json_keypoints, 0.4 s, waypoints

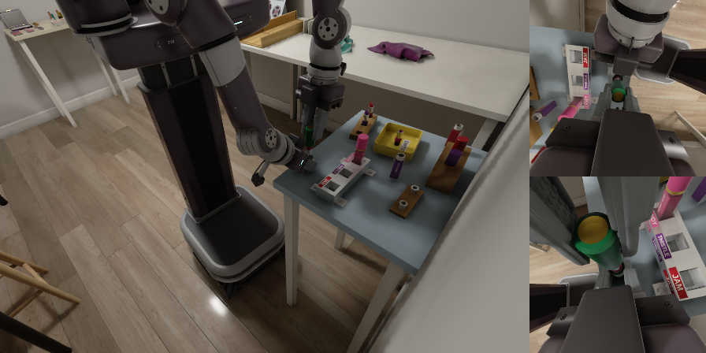R 391 82 20, -3 70 -71, 100 3 -1, 24. L 392 93 113, 0 -17 -99, -100 -4 1, 24. Base. Camera 761 -324 490, -59 43 -68, 63 77 -7
{"right": {"points": [394.5, -2.1, 105.3, 369.1, 81.3, 19.9, 413.1, 82.8, 19.6]}, "left": {"points": [392.3, 113.8, 231.7, 370.4, 92.4, 113.6, 414.1, 94.3, 113.2]}, "base": [0.0, 0.0, 0.000]}

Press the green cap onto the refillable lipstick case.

{"right": {"points": [394.9, -1.9, 105.3, 381.4, 81.8, 19.8, 401.7, 82.5, 19.7]}, "left": {"points": [391.8, 113.5, 191.1, 381.9, 92.6, 72.9, 402.3, 93.5, 72.8]}, "base": [-0.1, 0.1, 0.000]}
